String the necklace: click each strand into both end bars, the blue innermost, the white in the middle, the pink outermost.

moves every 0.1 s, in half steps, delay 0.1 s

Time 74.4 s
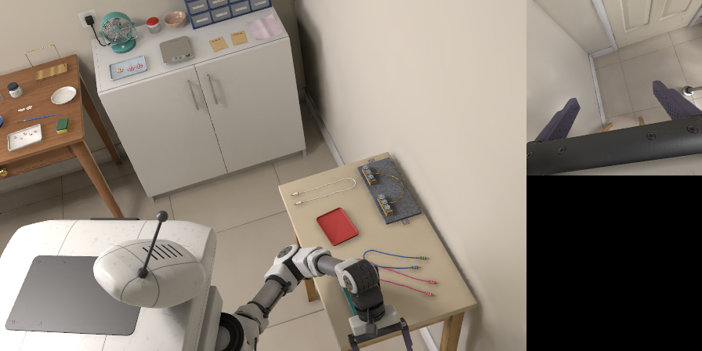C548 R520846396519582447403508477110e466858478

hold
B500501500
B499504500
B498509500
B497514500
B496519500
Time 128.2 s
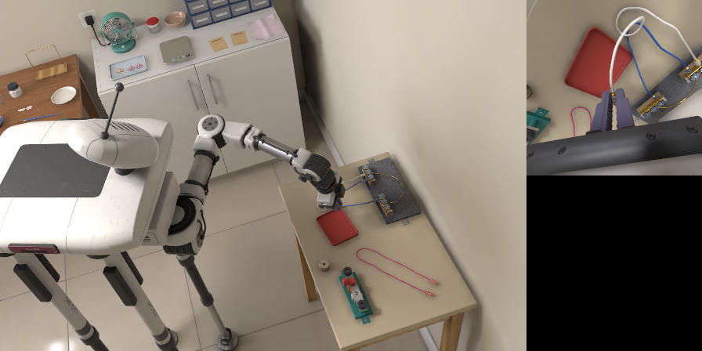C548 R504882543521597508527486595008e412819580

R573540524486450506500
R567540524490452504500e563526476
R561536520492460502500e553518476
R553532516496470498500e541522481
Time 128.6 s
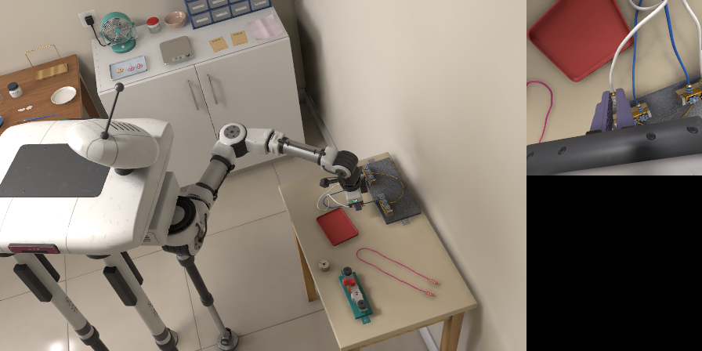C548 R519891548513599504489497599008e427827576

R542522513498480498500e530522485
R528512509e520514489
R516504505500496498500e512504494
Re504498498
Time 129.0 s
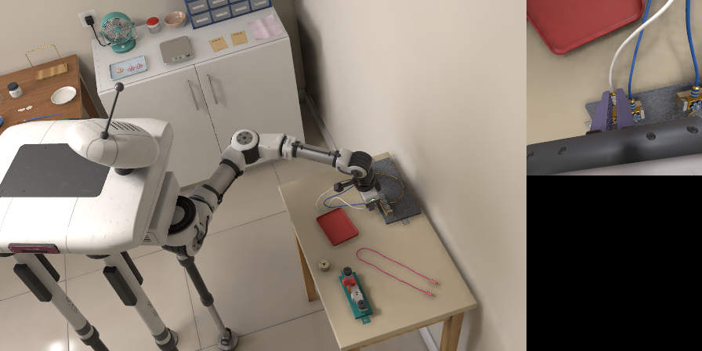C548 R529897551513599504474500597008e435831572

R502500500500500500500
hold
R500500500
R502502502
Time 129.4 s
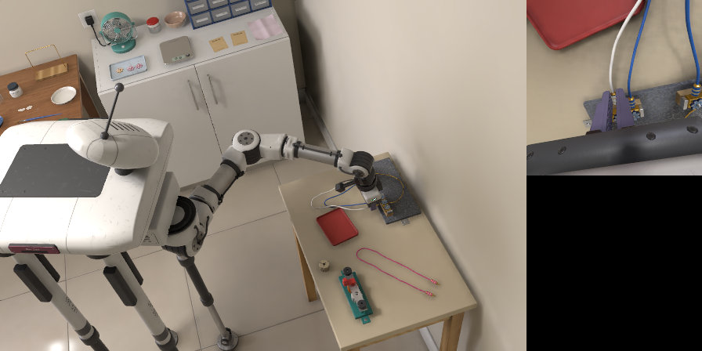C548 R530897551513599504473500596008e435830572

R508504502
R512506502
R512504502
R508502502
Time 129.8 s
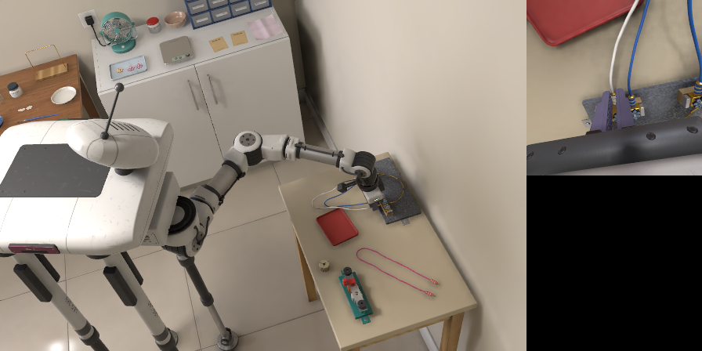C548 R531898552513599504473500596008e436831571

R508500502
R508500502
R508498502
R506498502
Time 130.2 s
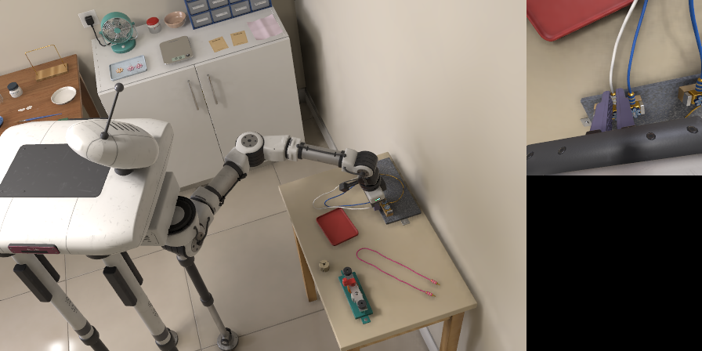C548 R533898552512599504473500596008e438832570

R506498502
hold
hold
R508498502
R512498504
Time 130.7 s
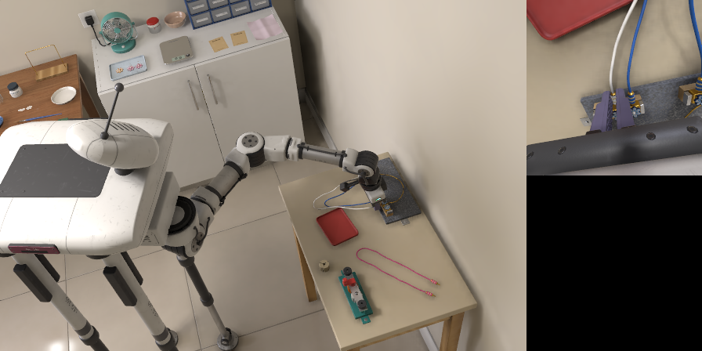C548 R533898552512599504473500596008e438832570

R516498503
R516498505
R512498504
R508498502
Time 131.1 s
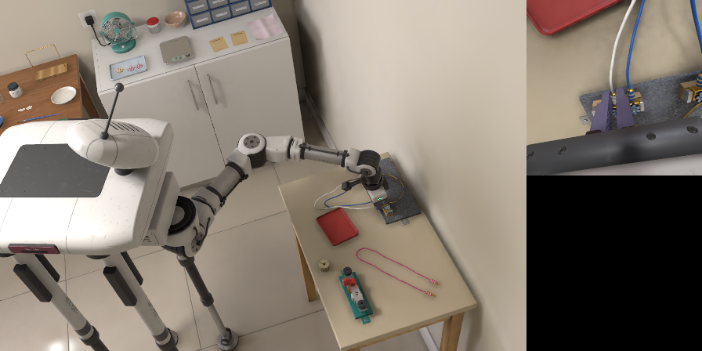C548 R534898552511599504473500596008e440832569

R504498500
R498498500
hold
R498498500
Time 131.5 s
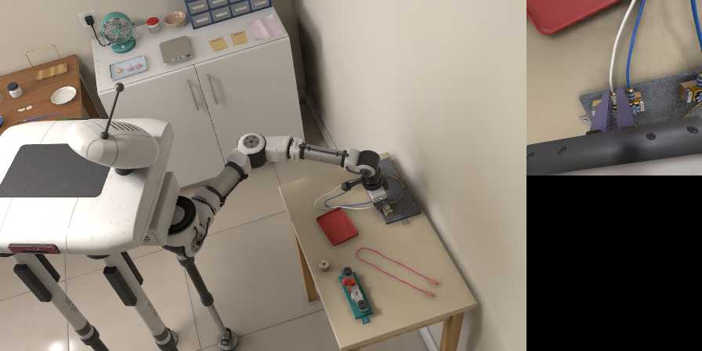C548 R534898552513599504473500596008e439832569

hold
hold
R498498500500500500510
R498498500500500500506
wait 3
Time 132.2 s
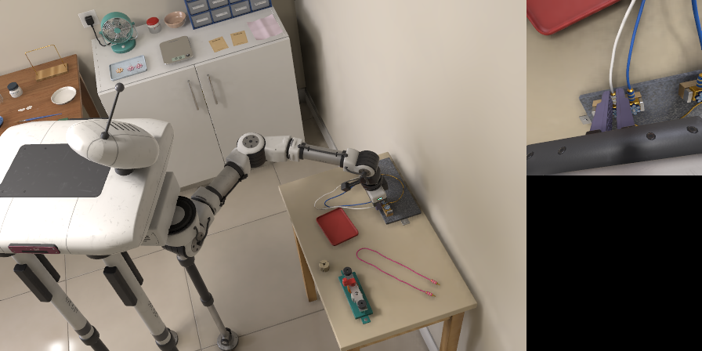C548 R534898552513599504473500596012e439832570

hold
R500494498
R498480496
R502466486500504498522e496480500
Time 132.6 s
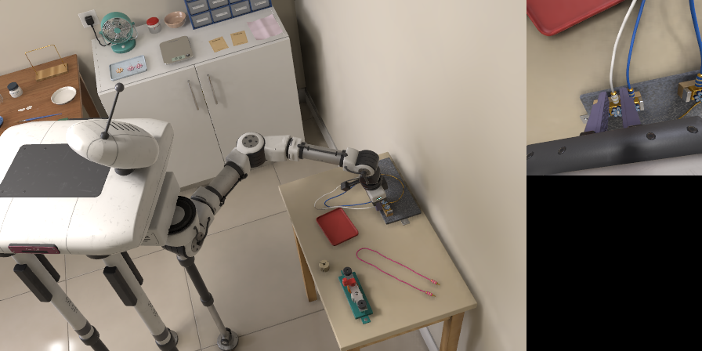C548 R534897552513599504473500596015e439832570

R507460470500510492500e498478500
R518466445501520484500e496480500
R528478425507528472500
R533488413513532466500
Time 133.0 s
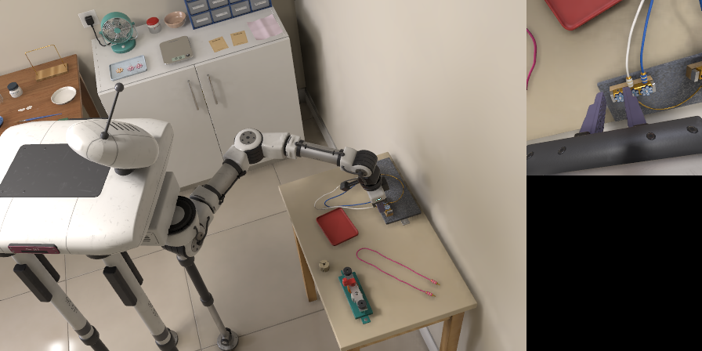C548 R536889544522597503483500599033e438828570

R535492407517534465500
R539498405519534471500e529496479
R541504403517534479500e545496467
R543506401512536490500e553502458
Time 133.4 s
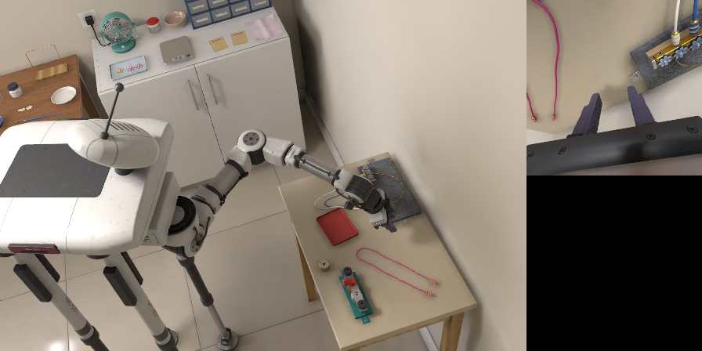C548 R544888524545589507507489599040e441827568

R543510403506538500500e557510452
R543514405498538506500e553520452
R543516405488540508500e552534450
R541520411482540509500e543542455
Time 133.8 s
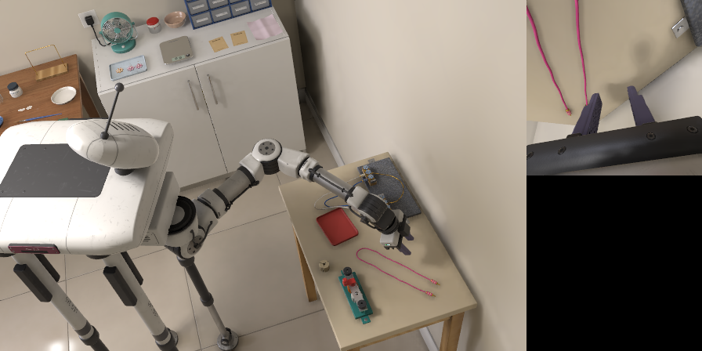C548 R554891502545589495535487593040e452829558

R539526421480538505500
R536528433482532499500
R528528447486526494500
R521526465492516494500
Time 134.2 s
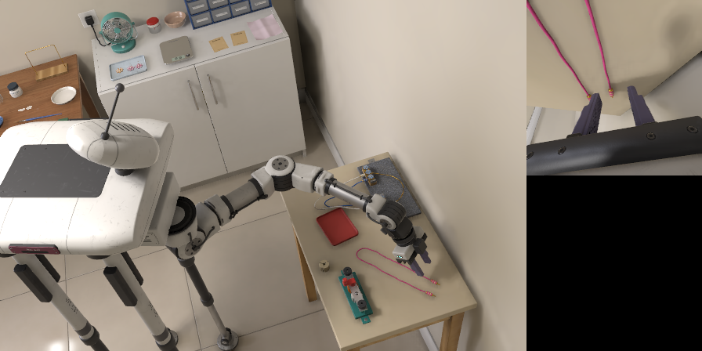C548 R562896486539588473558500581040e461839548

R515522482496508496500
R510514490
hold
hold
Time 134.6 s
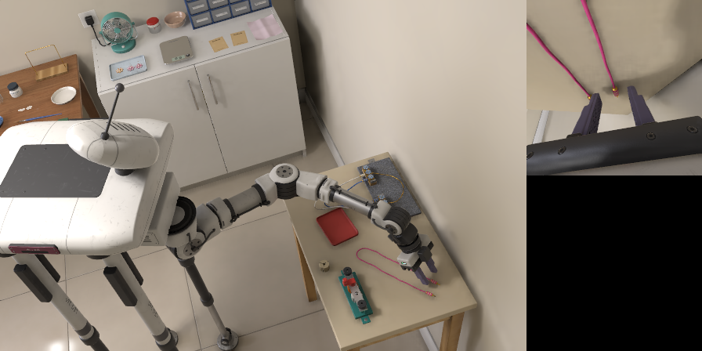C548 R565900482539586468563501578040e463845545

hold
R500502500500500498482
R502504500
R504506500502500500500
R506506498
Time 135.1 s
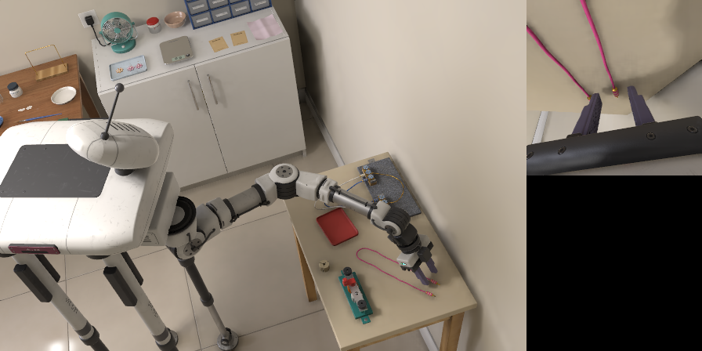C548 R565901482540586468563500578040e463845545

R504506496500500500500
R504506496
R506506498
R506508496
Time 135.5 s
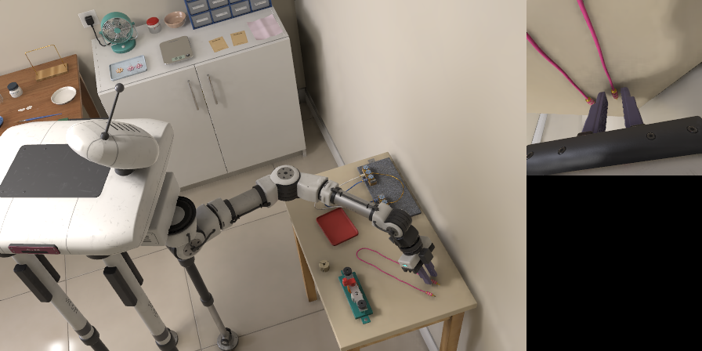C548 R566902482540586468563500578022e464846543

R504508496
R504508498e506494494
R506508498e504496494
R506508496
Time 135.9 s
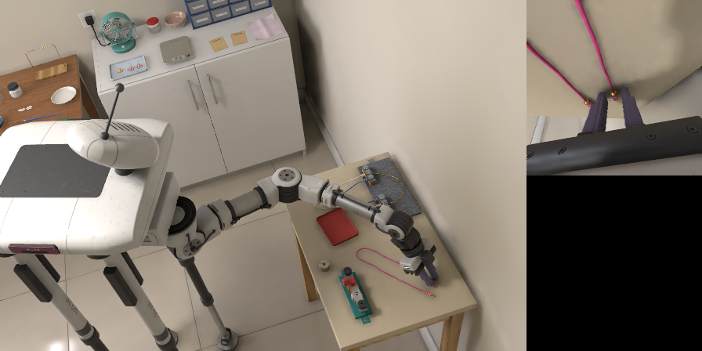C548 R567904481540586468563500578022e464846542

R506512494
R500502500
hold
hold
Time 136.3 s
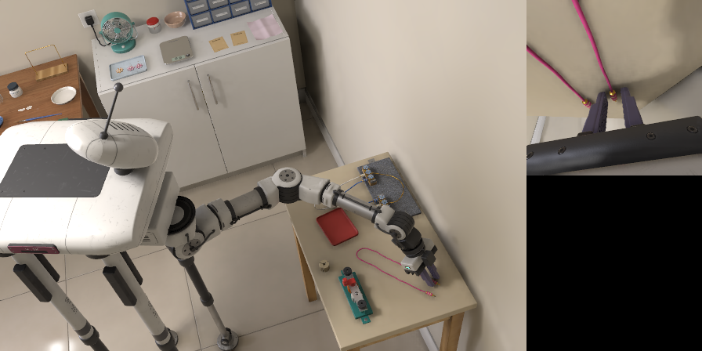C548 R567904481540586468563500578022e465846541

hold
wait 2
R498502500500500500478
hold
hold
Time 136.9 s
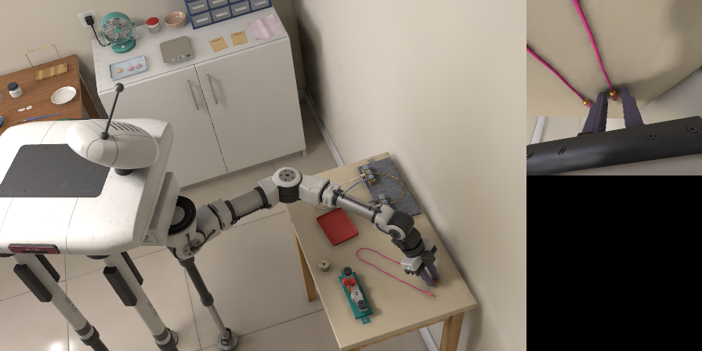C548 R567904481540586468563500578021e464846542

hold
R502500500
hold
R498494502
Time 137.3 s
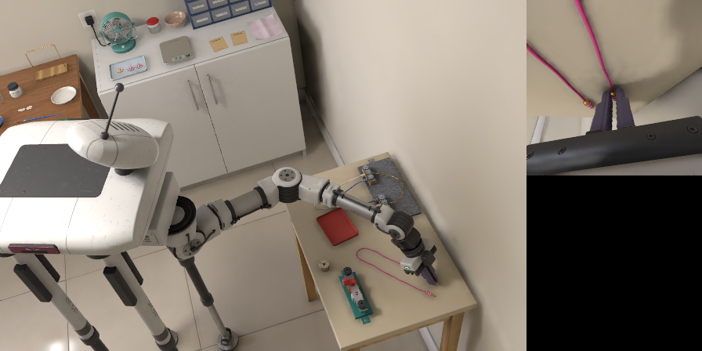C548 R567904481540586468563500578008e464846542

R494482506
R486464514502496500500
R477448525504490500500
R463436537506486500500
